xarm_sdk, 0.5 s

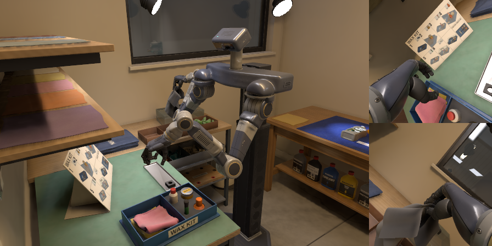R 56 -590 1157, 15 -52 -84, 25 -80 55, 0, tips 14 37 124, 25 50 126, 3 48 125, -10 43 56, -22 42 51. L 544 68 1022, 8 -5 -100, -83 55 -10, 44, tips 15 -17 124, 23 -76 125, 6 -76 125, -10 -40 66, -21 -39 60. Base. Camera 955 988 1576, -49 -80 -35, -85 53 -3
right.set_servo_cartesian([55.8, -590.2, 1157.3, 146.9, 0.6, 17.1])
right.set_gripper_position(0)
right.move_thumb(14.4, 36.6, 124.5)
right.move_index(25.0, 50.0, 125.6)
right.move_middle(3.2, 47.8, 125.2)
right.move_ring(-10.1, 42.9, 55.8)
right.move_little(-21.8, 41.8, 51.1)
left.set_servo_cartesian([544.2, 67.7, 1022.1, -174.5, 0.0, -123.7])
left.set_gripper_position(389)
left.move_thumb(14.9, -17.1, 124.3)
left.move_index(23.4, -76.1, 125.3)
left.move_middle(6.3, -76.1, 125.2)
left.move_ring(-10.3, -40.4, 66.1)
left.move_little(-21.4, -39.0, 59.5)
base.move(0.0, 0.0, 0.0)

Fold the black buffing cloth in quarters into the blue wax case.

right.set_servo_cartesian([142.9, -578.4, 1166.0, 147.6, 0.3, 21.3])
right.move_thumb(17.8, 61.5, 114.2)
right.move_index(19.8, 37.3, 120.0)
right.move_middle(4.7, 37.6, 118.3)
right.move_ring(-10.6, 42.5, 56.3)
right.move_little(-21.4, 41.8, 51.1)
left.set_servo_cartesian([543.9, 67.7, 1021.9, -174.5, 0.0, -123.8])
left.set_gripper_position(388)
left.move_thumb(14.6, -17.7, 124.7)
left.move_index(23.3, -75.9, 125.5)
left.move_middle(6.3, -76.1, 125.1)
left.move_ring(-10.4, -40.6, 66.2)
left.move_little(-21.0, -39.0, 59.1)
base.move(0.0, 0.1, 0.0)
